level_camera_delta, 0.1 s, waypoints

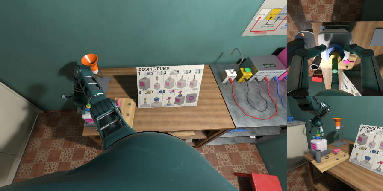R -317 715 366, 0 100 0, 47 0 88, 56, tips 0 -36 153, 31 18 153, -31 18 152. Base. Head 8 58. Camera 878, 0 85 53, 100 0 0

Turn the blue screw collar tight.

R500500501500501500492t500506500i496497500m504498500 E502496
